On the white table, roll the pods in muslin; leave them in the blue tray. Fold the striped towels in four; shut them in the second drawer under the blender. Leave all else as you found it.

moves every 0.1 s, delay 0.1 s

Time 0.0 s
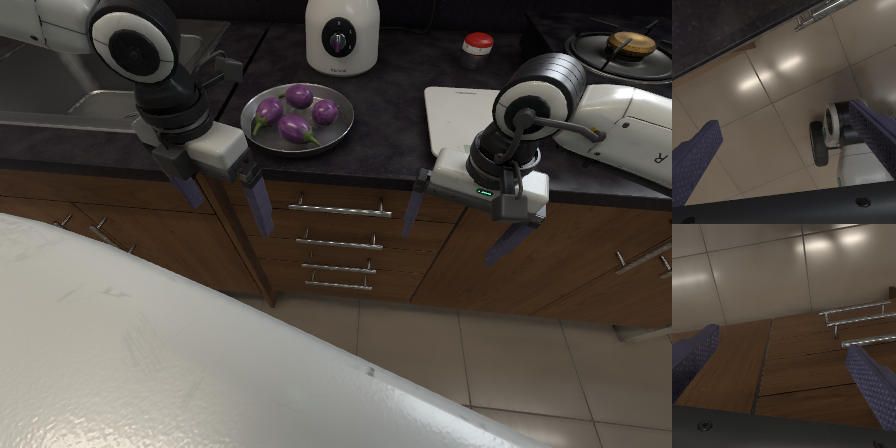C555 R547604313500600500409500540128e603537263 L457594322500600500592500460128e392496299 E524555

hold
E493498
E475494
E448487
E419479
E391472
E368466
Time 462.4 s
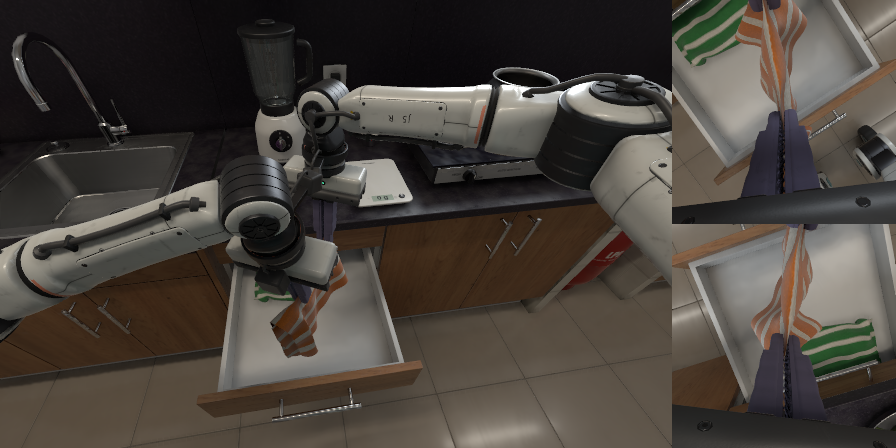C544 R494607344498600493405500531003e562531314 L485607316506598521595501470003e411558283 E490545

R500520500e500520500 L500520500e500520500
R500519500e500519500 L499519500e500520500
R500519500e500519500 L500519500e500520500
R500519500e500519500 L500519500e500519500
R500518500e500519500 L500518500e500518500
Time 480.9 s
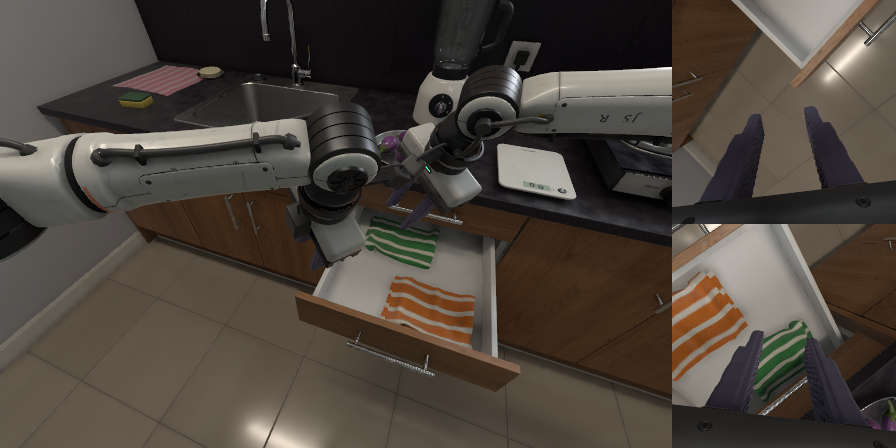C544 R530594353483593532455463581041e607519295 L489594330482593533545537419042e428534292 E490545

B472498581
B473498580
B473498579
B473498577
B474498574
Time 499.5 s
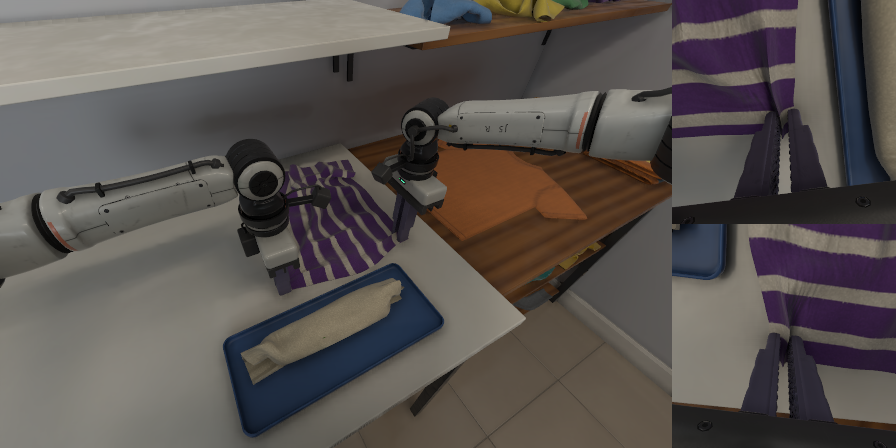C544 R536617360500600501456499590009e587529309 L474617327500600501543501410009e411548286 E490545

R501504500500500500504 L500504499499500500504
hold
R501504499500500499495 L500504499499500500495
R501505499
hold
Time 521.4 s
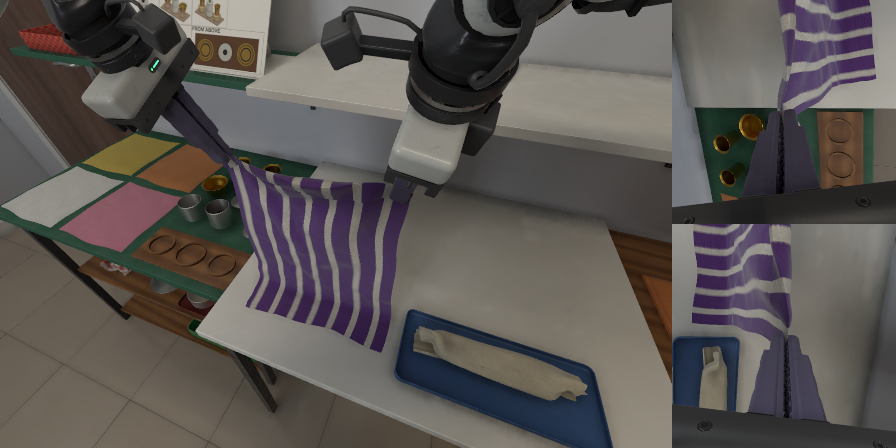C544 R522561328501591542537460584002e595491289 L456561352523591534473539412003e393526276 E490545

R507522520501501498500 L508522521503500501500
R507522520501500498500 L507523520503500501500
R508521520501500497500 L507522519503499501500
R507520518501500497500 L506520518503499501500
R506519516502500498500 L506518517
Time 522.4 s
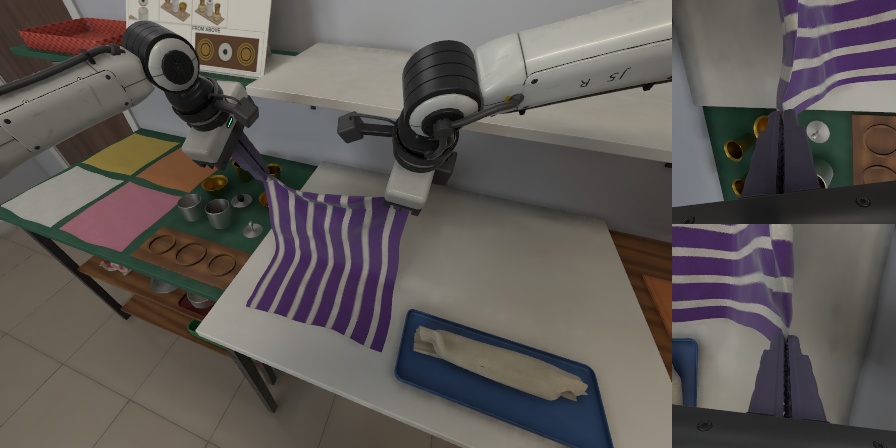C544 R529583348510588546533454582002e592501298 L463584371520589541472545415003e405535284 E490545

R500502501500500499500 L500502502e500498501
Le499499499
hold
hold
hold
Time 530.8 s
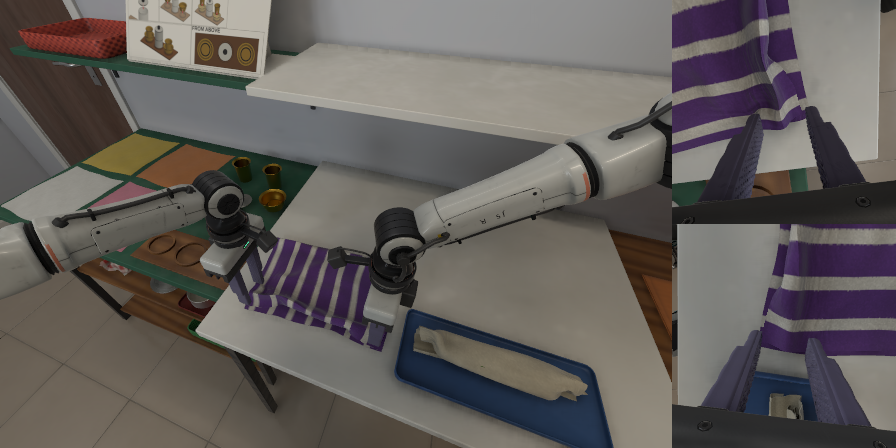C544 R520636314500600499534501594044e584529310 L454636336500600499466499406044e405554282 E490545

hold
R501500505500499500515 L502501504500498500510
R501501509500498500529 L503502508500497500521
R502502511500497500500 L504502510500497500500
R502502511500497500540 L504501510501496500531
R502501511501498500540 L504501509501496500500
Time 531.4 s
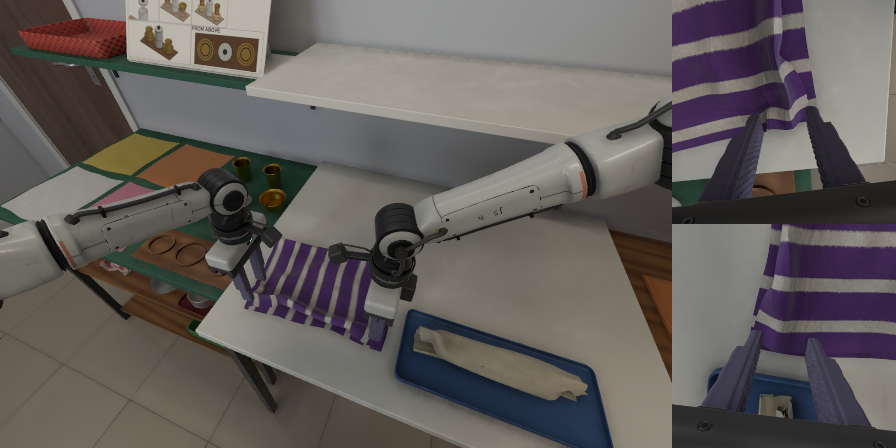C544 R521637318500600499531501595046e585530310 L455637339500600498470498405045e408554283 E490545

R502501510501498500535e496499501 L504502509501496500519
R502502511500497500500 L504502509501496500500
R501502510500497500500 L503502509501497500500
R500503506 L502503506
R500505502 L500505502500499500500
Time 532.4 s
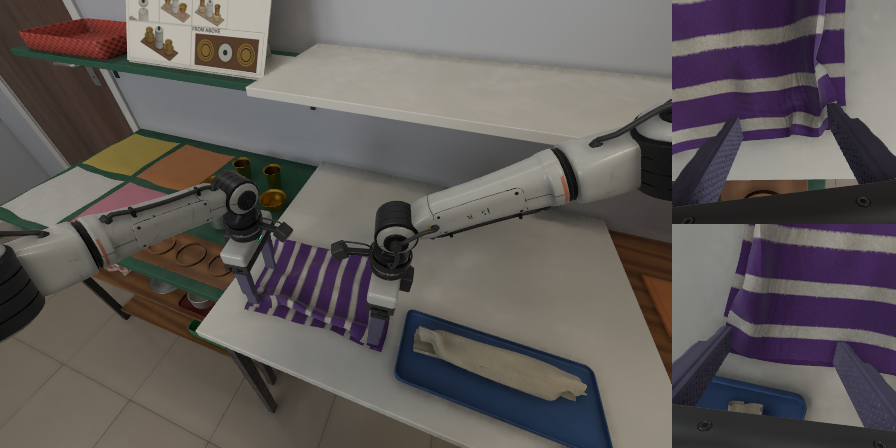C544 R522642324500600499526501596103e583533310 L457642345500600500478500403086e415557285 E490545

hold
hold
L500501500
R500504500501500500500 L500504500
R500507500 L500506500
R500506500 L500505500500501500500
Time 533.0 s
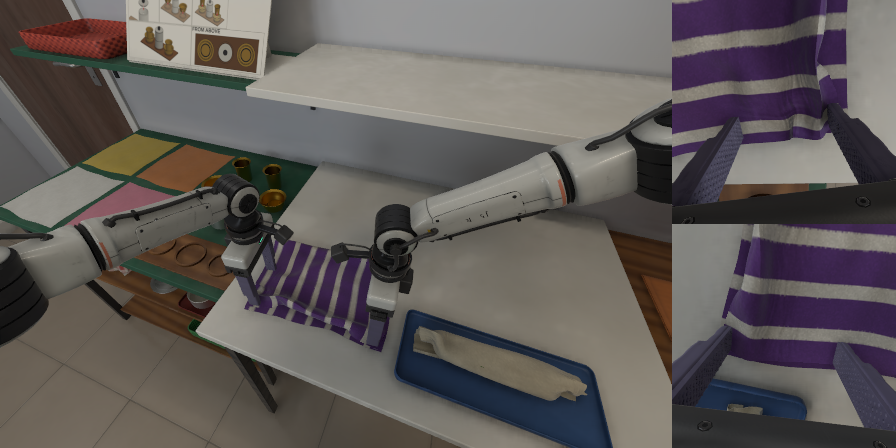C544 R522643324500600500526500596103e583533310 L457643345500600500478500403086e415558285 E490545

R500504501
L499502500500500500500
R501503500 L499502500500500500504
L499501500
R501503500500499500503 L499500501500501500508
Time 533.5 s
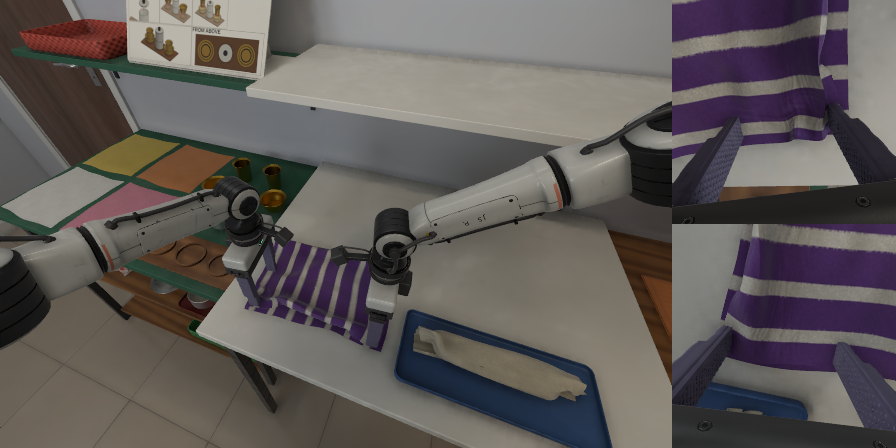C544 R522644324500600500526500596103e582534311 L457644345500600500477500403086e415558285 E490545

L499501502500502500500
R502502501500499500505 L500502502500502500512
L500502501
R502503500500499499500 L500502501500501500511
L500503502
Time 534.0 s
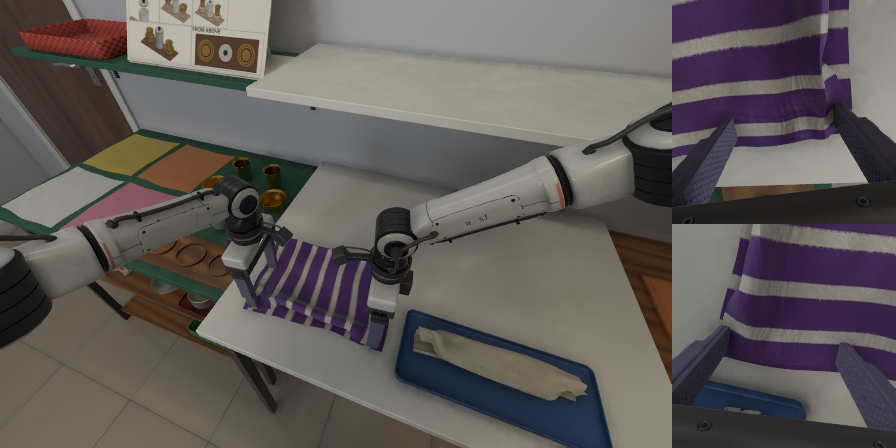C544 R522644324499600500525500597107e583534311 L457644346500600500475500403098e416558286 E490545

R502503500500499500503 L500503502500502500504
R502503500500498500500
R503503500 L499502501500501500505
L499503502500502500500
R503503500500499499504 L499503502500502501504
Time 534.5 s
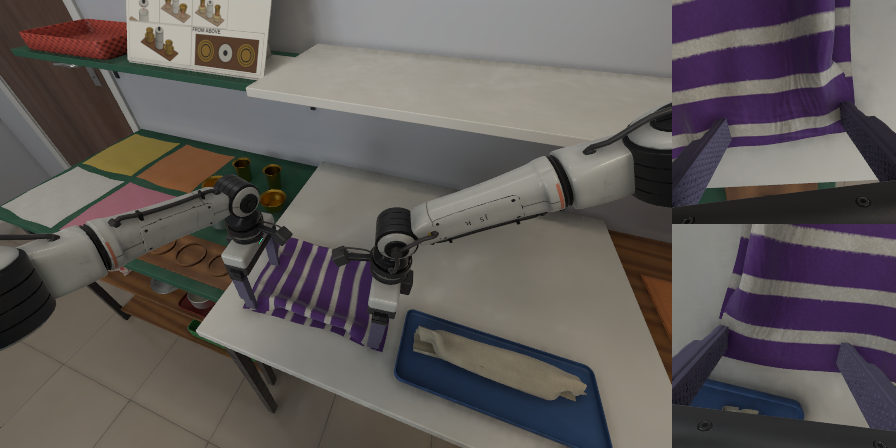C544 R522644325499600500523500597110e583534311 L457644347500600500473500404111e417558286 E490545

R503503500500498499500
L499503501500502500505
L499503502
R503503500500498499500 L499503502
L499503501500501500500
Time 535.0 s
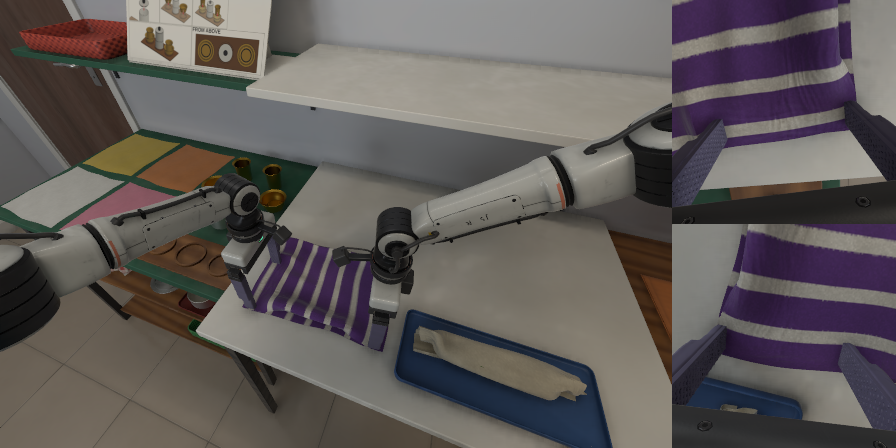C544 R522644325500600500522500598114e583534311 L457644348500600500470500405119e418558286 E490545

hold
R502504500
L499502501
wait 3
R503503500 L499503500500501501500
R503503499500498499503 L498503500500502501500
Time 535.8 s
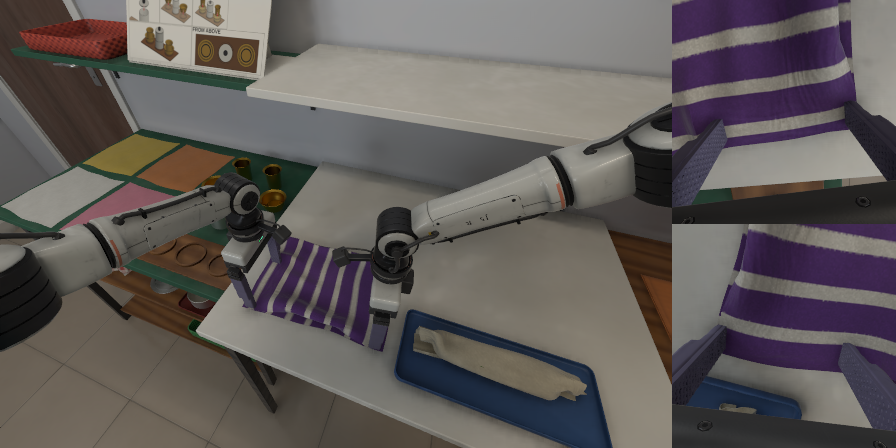C544 R522644325500600500521500598114e583534311 L457644348500600500469500405119e418558286 E490545

hold
R503503499500498499500 L498503500500502500503
L497503500500502500503
R503503499500498499504
R503503498 L498502500500501501500
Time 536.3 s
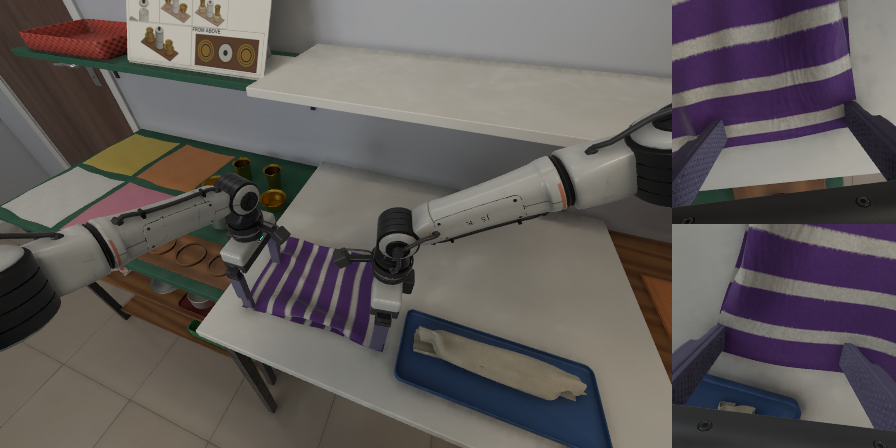C544 R523644325500600500519500598116e583534310 L457644348500600500467500406119e417558286 E490545

R503503498500498499500 L497503500500502501500
R503504499500498499500
R503503499500498499500
L498503500500501501500
R503504499
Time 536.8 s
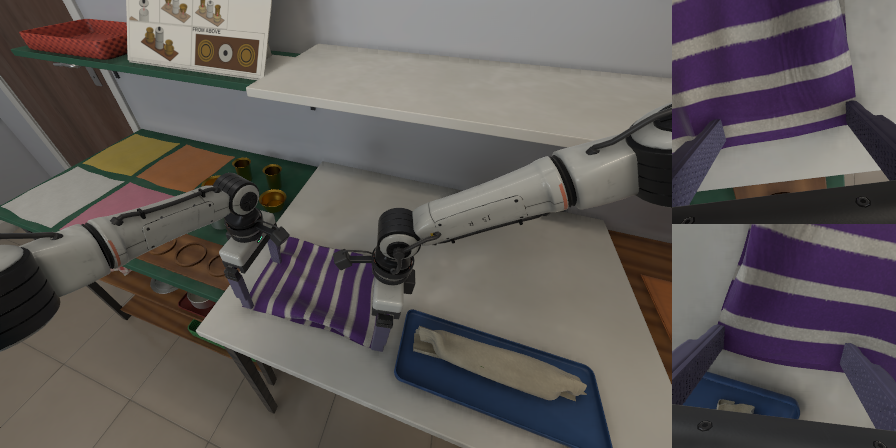C544 R523644324500600500516500599118e584534310 L456644348500600500465500406122e417558286 E490545

hold
hold
R503496499500499499497 L498496500500501500497
R503489499 L498489500
R500485500500499500500 L500485500500499500496
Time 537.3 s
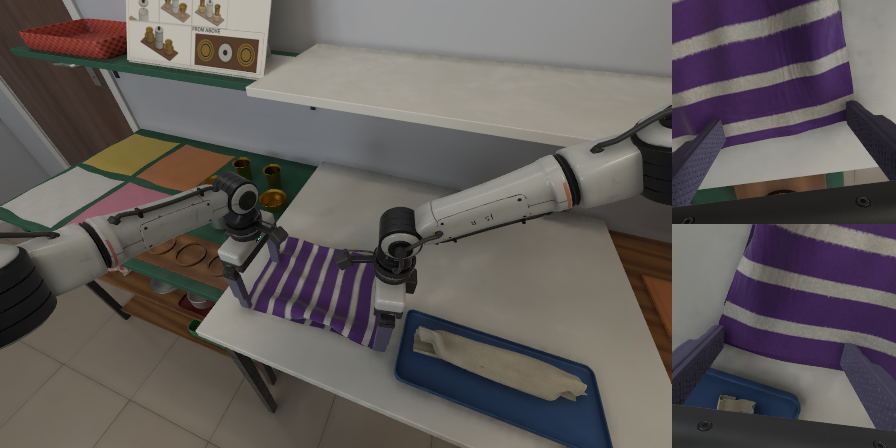C545 R524643324500600500515500599118e584534310 L456643347499600500464500407122e417558286 E490545

R500485500500498500496 L501485500500498500500
R500487501500495499500 L500487499500494499500
R498489503500492499497 L501489498501490497494
R497490504500489499500 L502490497501488497500
R497491506500488499497 L503490496501487497496
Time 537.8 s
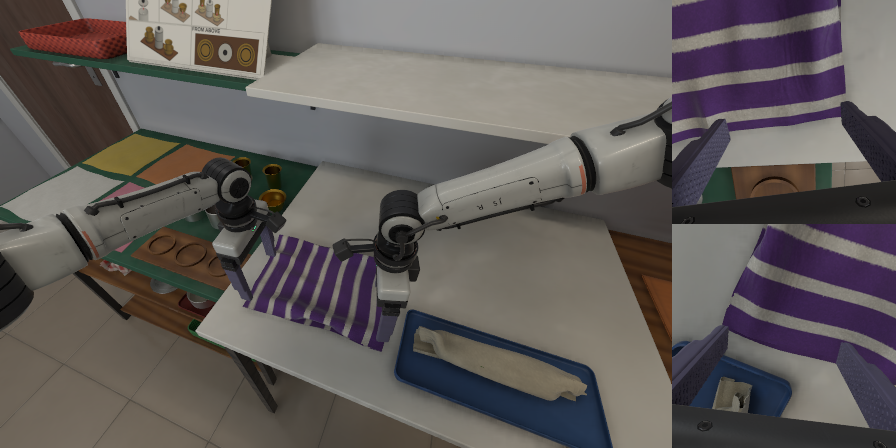C544 R523635325501600500506500600110e586529309 L456635347502600501475502403112e413555285 E490545

R496491509500488500500 L504490494502486497500
R495491512500488500496 L504491492502485497495
R494491514501488499500 L505492491501484497500
R493492515501487499496 L506492490501484496495
R491493516500486499500 L508492489502484496500e487497494
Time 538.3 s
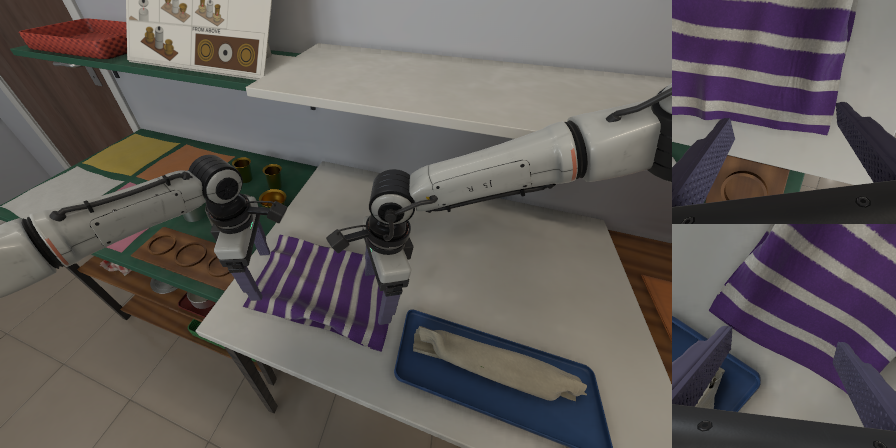C544 R521630331502600502482499598099e583527310 L459630343507600506504506400098e406554282 E490545

R491494517500486499496 L509494489502483496495
R490495517501486500500 L509495490501483496500
R490496518501486500496 L509496491501482496496
R489497517501485499500 L510498491501482496500
R489498515501485499496 L510499492502483496497
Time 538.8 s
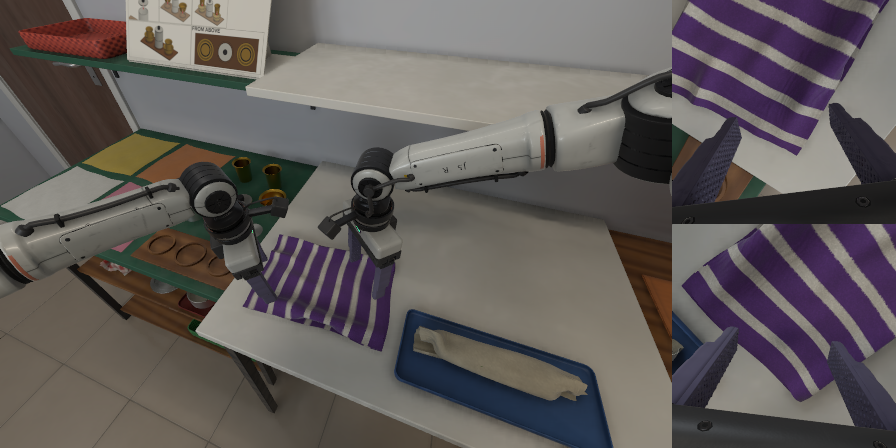C544 R515627340503600503455499589091e577528312 L463626337511599513538508408089e400554279 E490545

R489499513501485499500 L510500493502483496500
R490500512501485499497e486499502 L511500494501484497497
R490500511501485499500e487501502 L512500495501484497500
R489499511500485499497e487505502 L513500494502484496497
R488500511500486499500e487503501 L513500494502485496500
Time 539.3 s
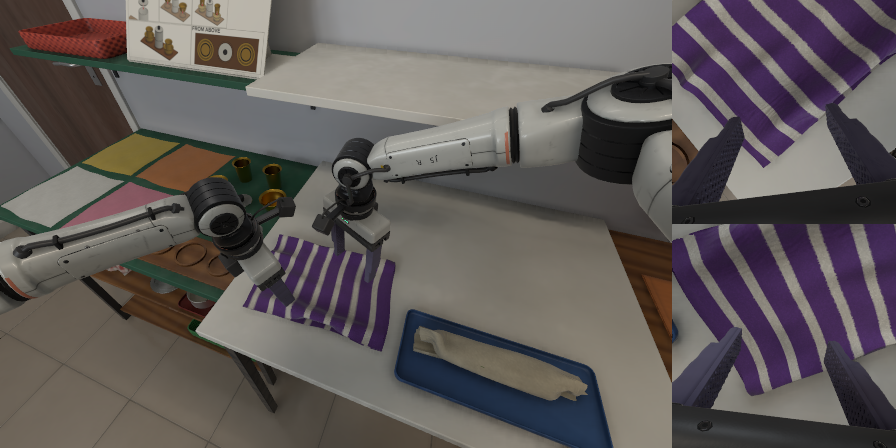C544 R509626347504600505431499572081e569529313 L470626334512597520566507425080e399557278 E490545

R488500511501486500497 L512500494501486497497
R489501510501486500500 L512500494501486497500
R489500509501487499500 L512500494501486497500
R488499508501488499500 L512500495501487497500
R489500508501488500496 L512500495502488497496
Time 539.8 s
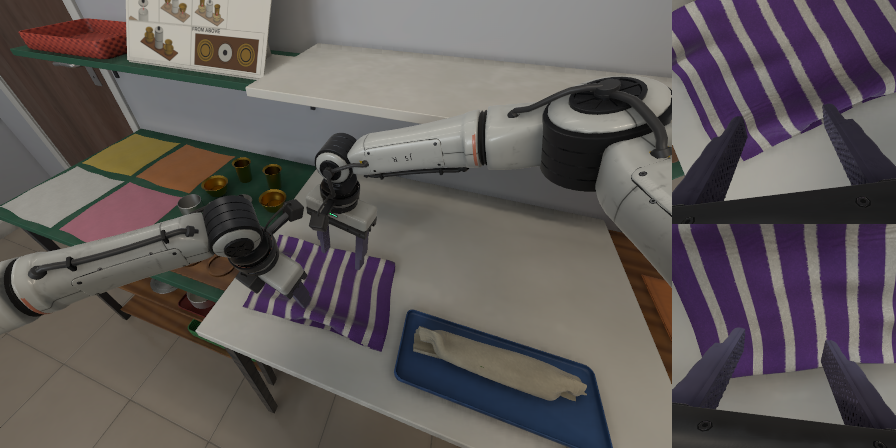C544 R503627353504600506414500552078e562532314 L477626330512596526584504446077e402561278 E490545

R490501508500489500500 L511500495502488498500
R490500507500490499500 L511500496501489498500e508502504
R491500506501490499500 L511500496501490498500
R491500505501491500496 L509500497501491498497
R492500505500492500500 L509500496500492498500
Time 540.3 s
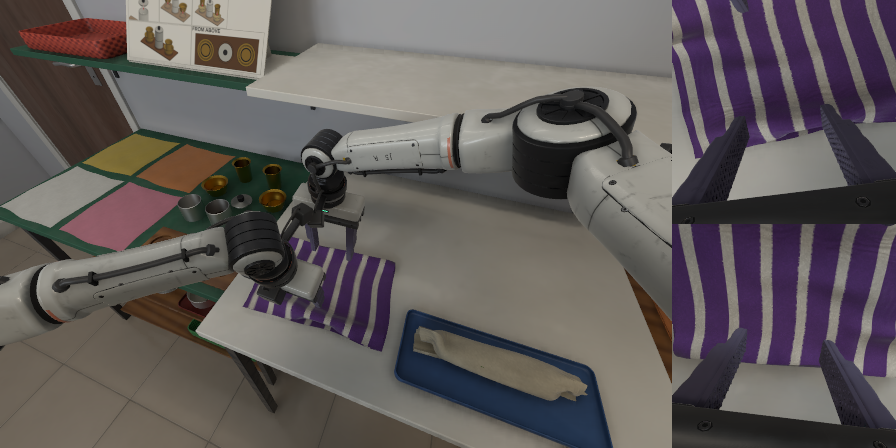C544 R497627357503600508405501533070e555534314 L483626328510594531594502465070e406563279 E490545

R493500505500494500500 L507500497501493498500
R496500502501496500500 L504501498
R499500500 L501500499500499500500
R500500500500500500500 L500500500
hold
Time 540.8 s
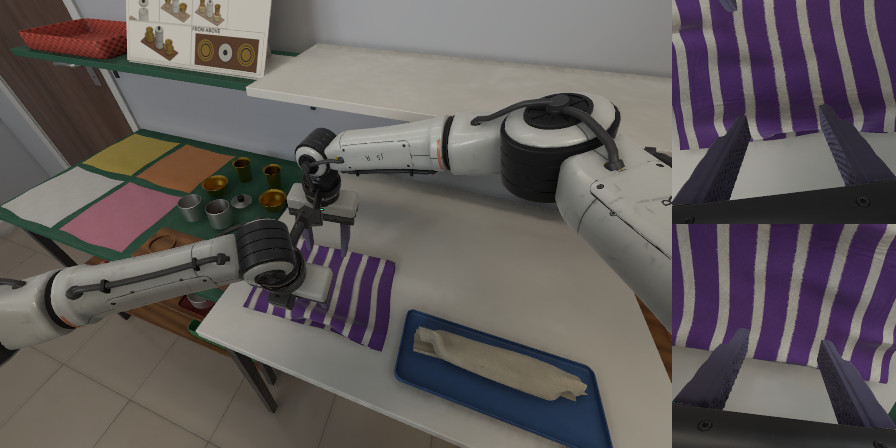C544 R495627358503600508403501525070e553535314 L485626327509594533596500474070e408565280 E490545

hold
R501504501499500500500 L502503502499500500500
R501508502 L504507505
R501510502498501501500 L504510506498500500500
R501511502497501501500 L504511506498500501500
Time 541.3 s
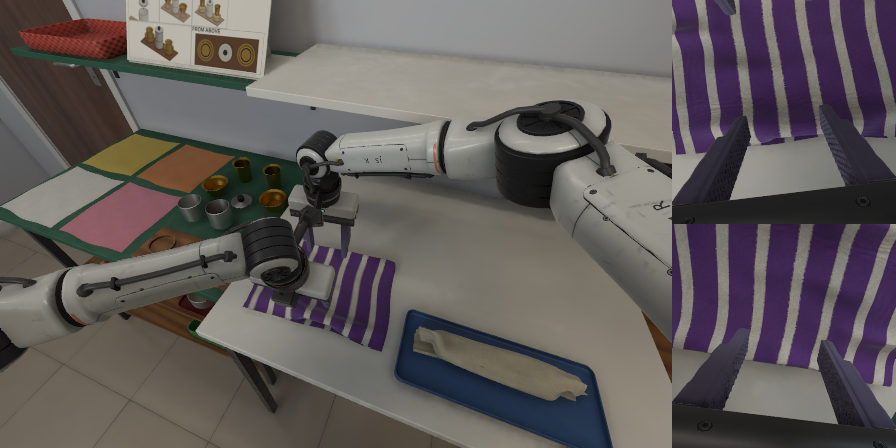C544 R495629358503600507403501525070e552537313 L486629328509594532596500474070e410565280 E490545

R500513502497500501500 L505512507498500501500
R500514502497500501500 L504514507497499500500
R501515503496500501500 L503514505497500500500
R501515503496500501500 L502514503497500501500
R501514503497500501500 L501514502497500501500
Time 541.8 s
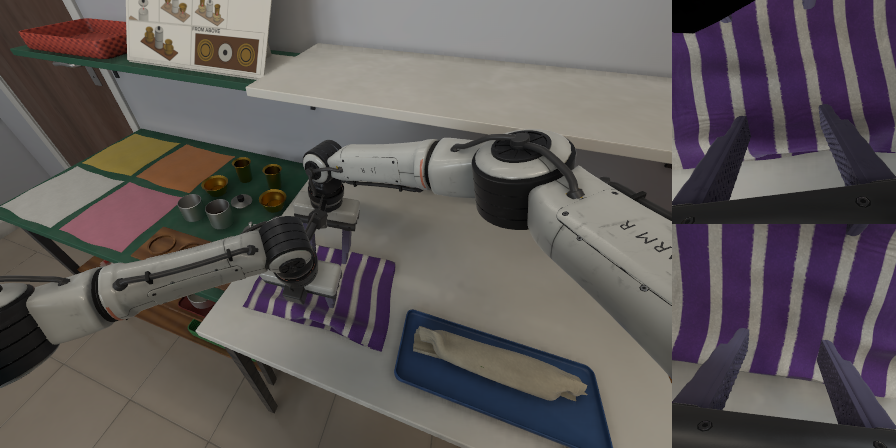C544 R495637360501600499403501526070e548544313 L488636332507596526597500474070e415568281 E490545

R501512502498500501500 L500512502497500501500
R501510501498500501500 L500510501
R501508501498500501500 L501509500498500500500
R500505501
L500501500
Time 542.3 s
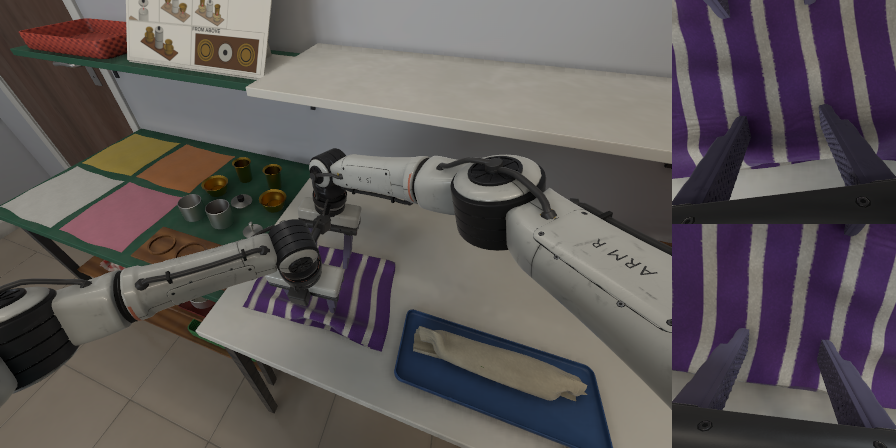C544 R496642361499600495403500525070e544550311 L489642332506597521597500474070e419570282 E490545

hold
hold
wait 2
R500499501
hold
R500500501
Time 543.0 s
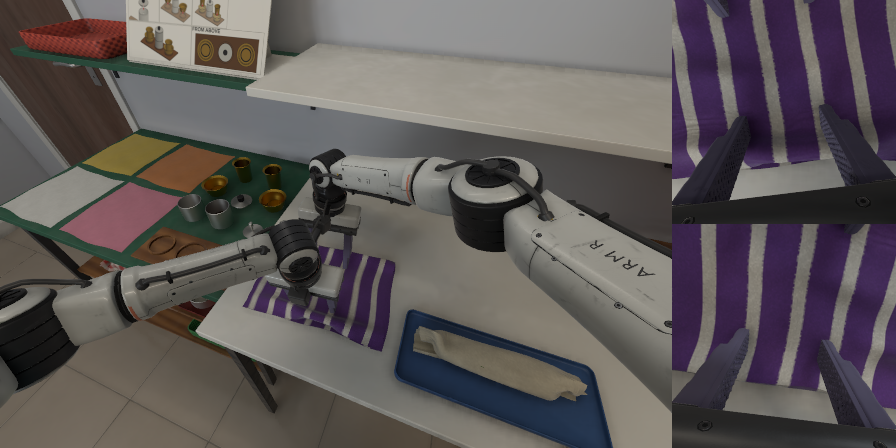C544 R496642361499600495403500525070e543550311 L489642332506597521597500474070e419570282 E490545

hold
hold
L500501501
R499504499 L500504501
R499507498 L500506501501499501500
R500507498 L500506501
